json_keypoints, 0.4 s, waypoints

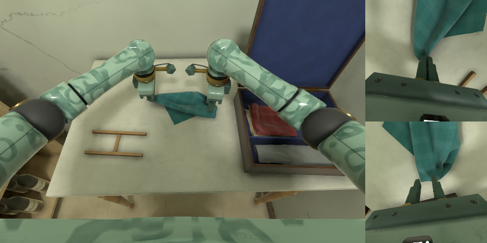R 521 -103 62, 0 0 -100, 99 -13 0, 26. L 569 119 40, 8 0 -100, -100 -3 -8, 2. Base. Head 0 58. Camera 133 -1 567, 53 0 -85, 0 -100 0
{"right": {"points": [521.4, -103.4, 181.6, 498.0, -100.2, 61.7, 543.9, -106.4, 61.5]}, "left": {"points": [559.6, 118.8, 159.7, 558.2, 118.9, 39.2, 580.2, 119.6, 41.0]}, "base": [0.0, 0.0, 0.000], "head": [0.001, 1.013]}

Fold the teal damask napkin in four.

{"right": {"points": [513.0, -77.1, 191.0, 490.8, -69.2, 71.1, 534.3, -84.8, 70.9]}, "left": {"points": [566.1, 138.5, 178.3, 563.4, 136.3, 57.7, 587.0, 141.0, 59.5]}}
